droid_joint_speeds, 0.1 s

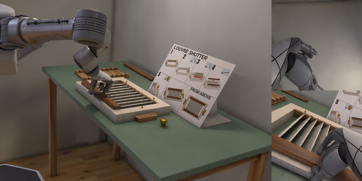R joints 80 88 -95 138 -137 46 -85, 454 -245 48, 0 26 -96, 100 -2 -1, 20, tips 16 26 122, 17 76 123, 7 48 68, -11 46 60. L joints -5 31 13 127 -114 11 -90, 517 282 298, 47 -69 56, -85 -52 8, 104, tips 9 10 133, 25 -112 135, 6 -113 135, -11 -113 131. Torso joints 613. Base. Camera -189 -1518 577, 52 79 -33, 84 -53 8

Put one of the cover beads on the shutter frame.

[0.16, 0.07, 0.02, 0.03, 0.25, 0.07, -0.16, 0.80, -0.005, -0.012, 0.000, -0.005, 0.020, 0.006, 0.000, 0.000, 0.000, 0.000, 0.000, 0.000, 0.00, 0.00, 0.00, 0.00, 0.00, 0.00, 0.00, 0.00, 0.000, 0.000, 0.000, 0.000, 0.000, 0.000, 0.000, 0.000, 0.000, 0.000, 0.000, 0.000, 0.000, 0.000, 0.000, 0.00]
